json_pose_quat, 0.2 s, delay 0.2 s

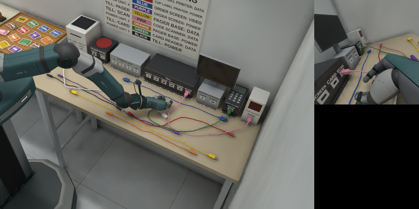R 594 550 886, 10 88 -47, 99 -11 0, 15, tips 15 26 124, 15 68 125, 6 44 74. Base. Camera 1001 -458 2039, -28 61 -74, 88 47 6
{"arm": {"position": [0.594, 0.550, 0.886], "rotation": [0.341, -0.638, -0.573, -0.384], "gripper": 0.015, "thumb": [0.015, 0.026, 0.124], "index": [0.015, 0.068, 0.125], "middle": [0.006, 0.044, 0.074]}, "base": [0.000, 0.000, 0.000]}

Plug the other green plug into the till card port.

{"arm": {"position": [0.571, 0.550, 0.866], "rotation": [0.348, -0.632, -0.577, -0.383], "index": [0.015, 0.068, 0.126], "middle": [0.006, 0.043, 0.075]}}
